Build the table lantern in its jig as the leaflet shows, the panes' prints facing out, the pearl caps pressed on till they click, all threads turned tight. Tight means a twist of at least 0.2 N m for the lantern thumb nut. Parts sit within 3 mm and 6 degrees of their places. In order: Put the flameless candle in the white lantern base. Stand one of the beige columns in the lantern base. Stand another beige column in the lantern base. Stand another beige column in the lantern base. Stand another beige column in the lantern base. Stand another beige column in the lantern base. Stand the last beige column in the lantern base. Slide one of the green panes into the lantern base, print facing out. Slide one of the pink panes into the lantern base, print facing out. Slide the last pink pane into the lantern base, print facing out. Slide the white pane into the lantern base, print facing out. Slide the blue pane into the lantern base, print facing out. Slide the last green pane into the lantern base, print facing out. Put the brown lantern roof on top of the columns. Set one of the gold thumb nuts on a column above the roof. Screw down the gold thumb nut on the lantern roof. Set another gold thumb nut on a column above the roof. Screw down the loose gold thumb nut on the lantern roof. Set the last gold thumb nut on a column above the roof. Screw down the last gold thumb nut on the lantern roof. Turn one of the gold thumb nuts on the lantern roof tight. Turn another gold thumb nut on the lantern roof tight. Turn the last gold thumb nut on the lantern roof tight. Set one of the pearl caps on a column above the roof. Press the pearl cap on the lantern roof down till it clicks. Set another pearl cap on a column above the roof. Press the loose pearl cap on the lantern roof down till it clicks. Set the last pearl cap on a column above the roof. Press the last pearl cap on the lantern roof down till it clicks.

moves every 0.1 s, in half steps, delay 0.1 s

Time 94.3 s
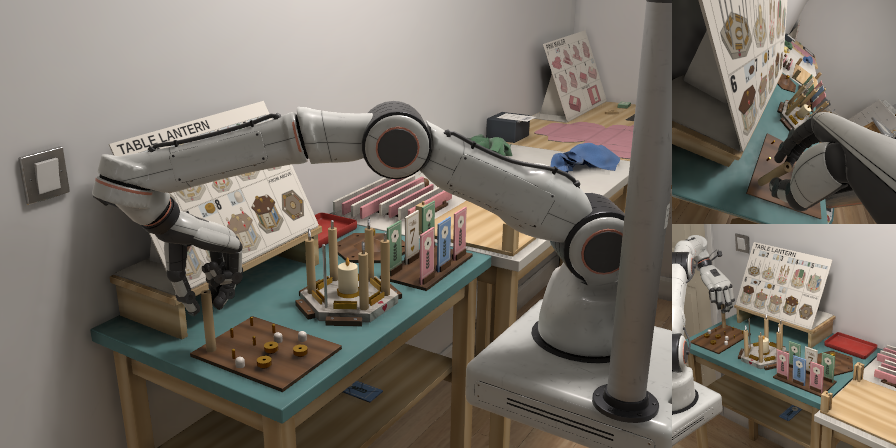C521 R439653565501600501570499571022t522544676i533589678m509585678r486557594l470556585e522574540

R502496500t499504500i500496500m500495500
R502498500500502502500t500504500i500496500m500495500
R502498500500504502500t500504500i500496500m500495500
Rt500504500i500496500m500494500
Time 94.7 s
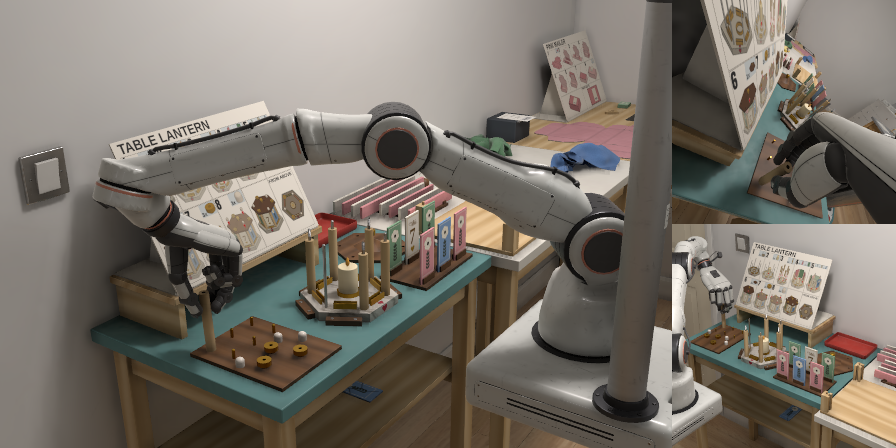C521 R439653565500600501572499570012t521548676i533584678m509579678r486557594l470556585e521574540

R504498500500502500500t500499500i500495500m500495500
R504498500t500502499i500499500m500499499
R504498500500502500500t501507498i499499499m499499498r500500497l501500497
Rt501512497i499499499m499498498r500500496l501500496
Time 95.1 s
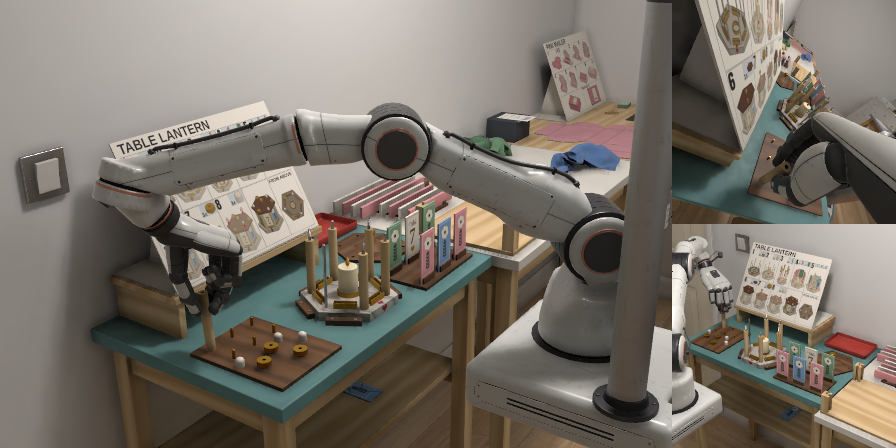C521 R439653565500600501573499569009t521548676i534581678m509576678r486557594l470556585e521575540

Ri499497498r500500496
Ri499494498m500496498r500500496l501501496
Rt500504499i499495498m500497499r500500496
Rr500500496l501501497
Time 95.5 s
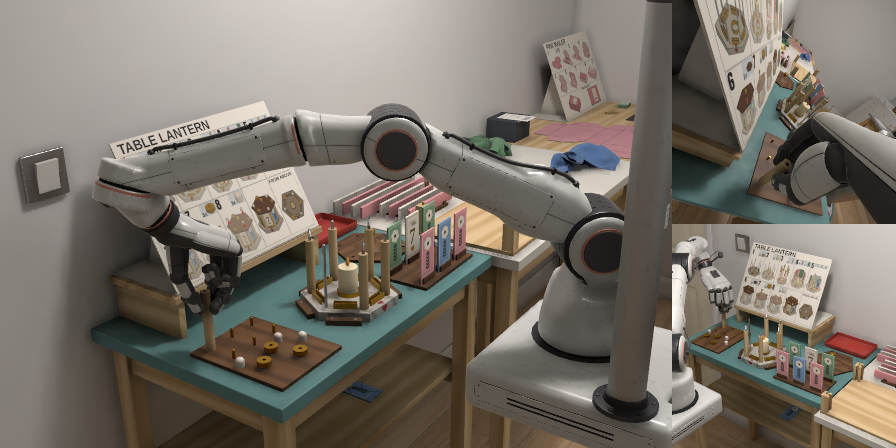C521 R439653565500600501573499568006t522551676i533583678m509576677r486557588l470557580e521575540

R502496500r500501496l500501497
R504496500m500498499r500501496l500501497
hold
Rt500506498i500496499r499501497l500501497
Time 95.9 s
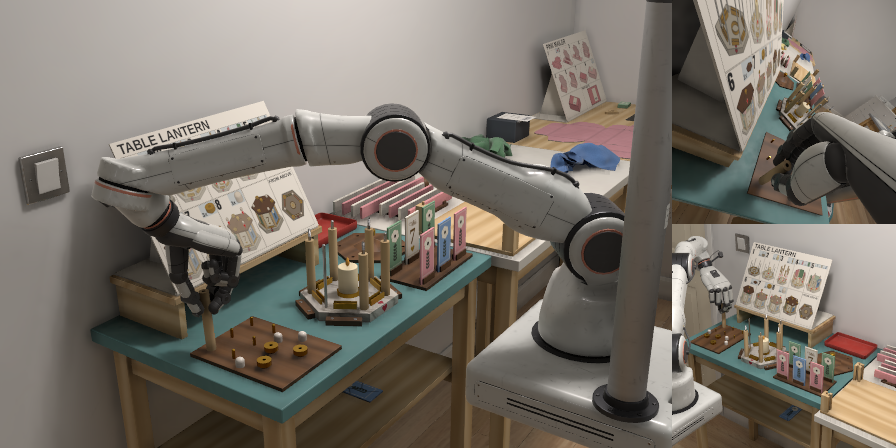C521 R439652565500600501573499568007t522550676i533582678m509575677r486558584l470558576e521575540

hold
hold
Rr500501499l501500502
hold
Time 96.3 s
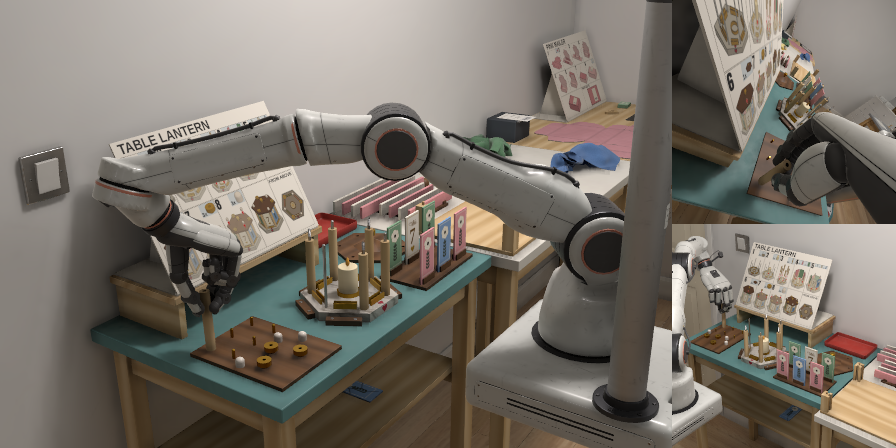C521 R439652565500600501573499568007t521551676i534582678m509575677r486559581l470559574e521575540

hold
Rl501500502
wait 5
R502468500
R506438502
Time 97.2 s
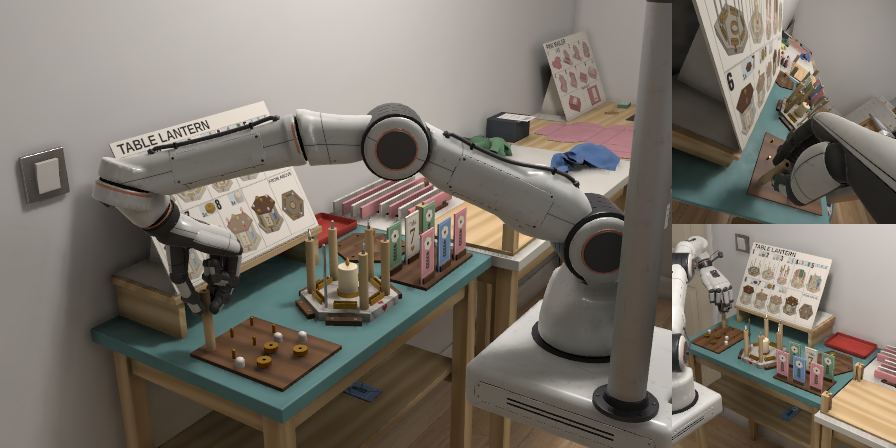C521 R439652565500600501573499568007t521551676i534582678m509575678r486559581l470559576e521575540

R517416509
R535414520500502500500
R556424536500506498500
R573440547500508498500
